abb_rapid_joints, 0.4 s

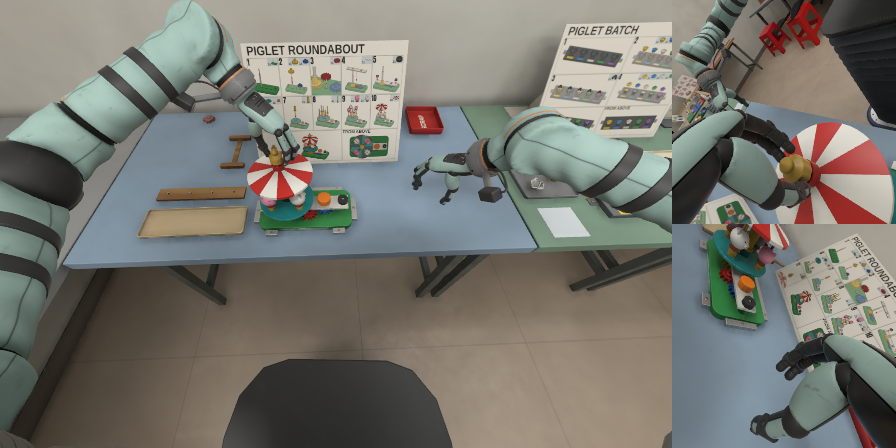R joints 61 73 -48 114 96 -65 27, 514 -197 121, 0 0 -100, 70 71 0, 51, tips 13 8 105, 20 71 105, 5 71 106. L joints 83 49 -51 75 150 -109 -33, 545 126 191, 0 0 -100, 38 93 0, 31, tips 12 -18 104, 20 -61 105, 5 -61 105. Torso joints 193. Base. Head 1 46. Camera 171 0 518, 54 1 -84, 2 -100 0
T_ROB_R: MoveAbsJ [60.7,72.5,-47.8,113.8,96.0,-64.9,26.6], vmax, fine, tool0;
T_ROB_R: g_MoveTo 50.5;
T_ROB_R: Set_thumb [12.9,7.9,104.6];
T_ROB_R: Set_index [20.3,70.7,105.3];
T_ROB_R: Set_middle [5.4,71.2,105.7];
T_ROB_L: MoveAbsJ [83.0,48.8,-50.8,74.6,149.8,-108.8,-32.8], vmax, fine, tool0;
T_ROB_L: g_MoveTo 30.6;
T_ROB_L: Set_thumb [12.2,-17.8,104.3];
T_ROB_L: Set_index [20.4,-61.0,105.0];
T_ROB_L: Set_middle [5.3,-61.0,105.1];
Set_torso [193.0];
Set_base [0.0,0.0,0.0];
Set_head [0.9,46.0];

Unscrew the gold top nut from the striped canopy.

T_ROB_R: g_MoveTo 50.4;
T_ROB_R: Set_thumb [12.3,7.6,104.6];
T_ROB_R: Set_index [20.3,70.3,105.3];
T_ROB_R: Set_middle [5.3,71.4,105.7];
T_ROB_L: MoveAbsJ [83.0,48.8,-51.0,74.6,149.8,-109.0,-32.6], vmax, fine, tool0;
T_ROB_L: g_MoveTo 22.0;
T_ROB_L: Set_thumb [12.2,-22.8,104.3];
T_ROB_L: Set_index [20.4,-57.1,105.0];
T_ROB_L: Set_middle [5.3,-56.0,105.1];
